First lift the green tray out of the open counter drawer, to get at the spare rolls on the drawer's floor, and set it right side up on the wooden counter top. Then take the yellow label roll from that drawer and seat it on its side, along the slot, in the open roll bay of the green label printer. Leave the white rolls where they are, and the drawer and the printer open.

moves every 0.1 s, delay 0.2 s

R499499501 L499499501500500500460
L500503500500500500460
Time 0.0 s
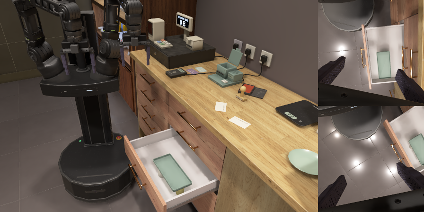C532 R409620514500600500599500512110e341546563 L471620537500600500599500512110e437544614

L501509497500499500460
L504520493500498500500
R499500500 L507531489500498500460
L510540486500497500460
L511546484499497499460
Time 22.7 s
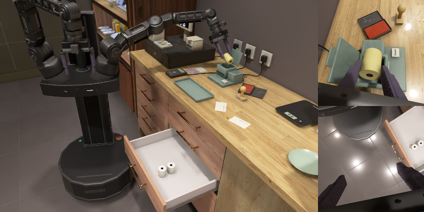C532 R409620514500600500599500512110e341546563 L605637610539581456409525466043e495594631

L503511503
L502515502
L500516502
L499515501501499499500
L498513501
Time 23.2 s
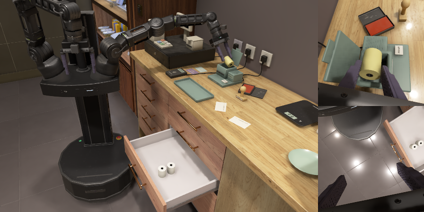C532 R409620514500600500599500512110e341546563 L607644611539581456410524465043e496598631

L498511500500500500500
L499508500
L499506499500500500510
L498502500500500500504
hold
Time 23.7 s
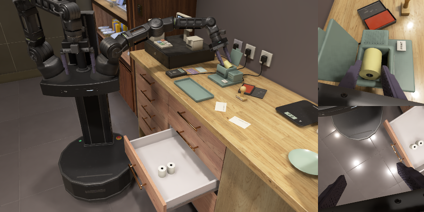C532 R409620514500600500599500512110e341546563 L607651611539581457410525465043e495599634

hold
hold
L499499500
hold
hold
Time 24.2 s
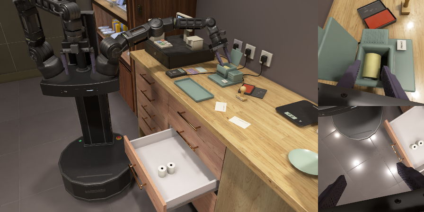C532 R409620514500600500599500512110e341546563 L606651611539581457410525465047e495599634

hold
L498492500
L497484500500500500524
L491475499
L483468498
L473467498
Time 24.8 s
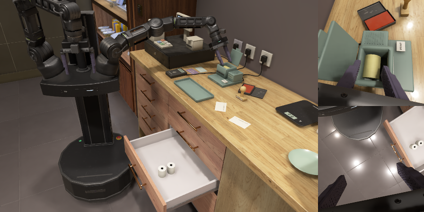C532 R409620514500600500599500512110e341546563 L606648611539581457410525465047e495598633

L467473497
L472482497
L482490498
L492495499
L497498499
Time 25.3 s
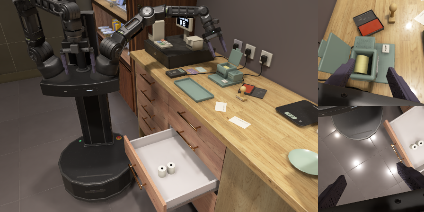C532 R409620514500600500599500512110e341546563 L593633610540581457410525464071e482582641

hold
L498499500
hold
hold
hold
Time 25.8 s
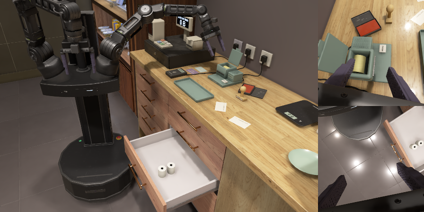C532 R409620514500600500599500512110e341546563 L591632610539581457410525465071e480581642

hold
hold
hold
hold
hold
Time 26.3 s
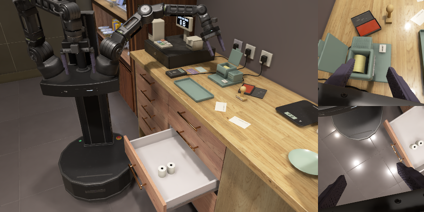C532 R409620514500600500599500512110e341546563 L591632610539581457410525465071e480581642

done
